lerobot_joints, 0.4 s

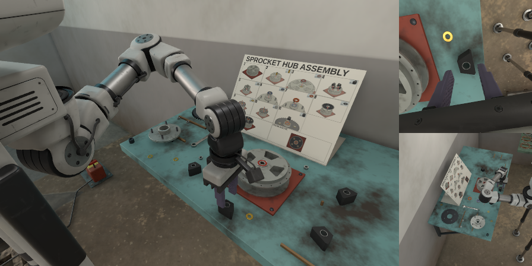R joints -9 106 91 135 80 78 -22, 415 -292 63, 0 0 -100, -98 22 0, 40. Torso joints 597. Base. Camera 75 -438 500, 71 44 -55, 47 -88 -9
{"j1.pos": -8.9, "j2.pos": 106.3, "j3.pos": 91.4, "j4.pos": 135.0, "j5.pos": 79.5, "j6.pos": 77.5, "j7.pos": -22.2, "grip.pos": 37, "t1.pos": 597.3, "forward.pos": 0.0, "left.pos": 0.0, "turn_left.pos": 0.0}

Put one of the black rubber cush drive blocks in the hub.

{"j1.pos": -7.9, "j2.pos": 105.0, "j3.pos": 94.7, "j4.pos": 135.3, "j5.pos": 82.7, "j6.pos": 76.1, "j7.pos": -23.3, "grip.pos": 37, "t1.pos": 597.4, "forward.pos": 0.0, "left.pos": 0.0, "turn_left.pos": 0.0}
